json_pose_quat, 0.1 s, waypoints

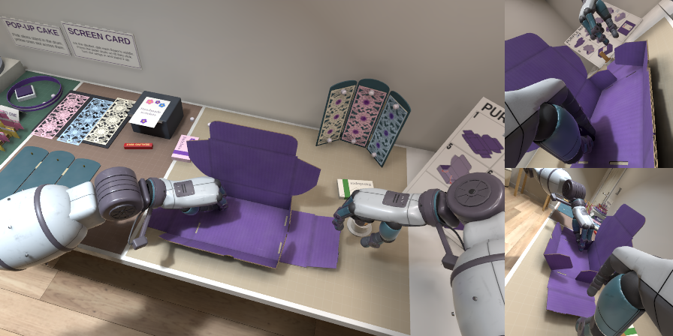R 643 -453 100, 4 16 -99, 29 94 17, 24, tips 22 27 153, 22 89 155, 9 54 93. L 672 -137 22, 39 -23 -89, -44 81 -40, 0, tips 15 -52 150, 26 -69 156, 9 -56 78. Base. Camera 236 -320 745, 62 14 -77, 26 -97 3
{"right": {"position": [0.643, -0.453, 0.100], "rotation": [0.010, 0.146, 0.986, 0.083], "gripper": 0.024, "thumb": [0.022, 0.027, 0.153], "index": [0.022, 0.089, 0.155], "middle": [0.009, 0.054, 0.093]}, "left": {"position": [0.672, -0.137, 0.022], "rotation": [0.159, -0.264, 0.937, -0.167], "gripper": 0.000, "thumb": [0.015, -0.052, 0.150], "index": [0.026, -0.069, 0.156], "middle": [0.009, -0.056, 0.078]}, "base": [0.000, 0.000, 0.000]}

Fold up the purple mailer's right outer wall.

{"right": {"position": [0.653, -0.451, 0.080], "rotation": [0.006, 0.069, 0.982, 0.176], "gripper": 0.016, "thumb": [0.022, 0.030, 0.153], "index": [0.022, 0.087, 0.155], "middle": [0.008, 0.054, 0.093]}, "left": {"position": [0.674, -0.137, 0.007], "rotation": [0.153, -0.262, 0.938, -0.167], "thumb": [0.023, -0.062, 0.147], "index": [0.028, -0.050, 0.149]}, "base": [0.000, 0.000, -0.001]}
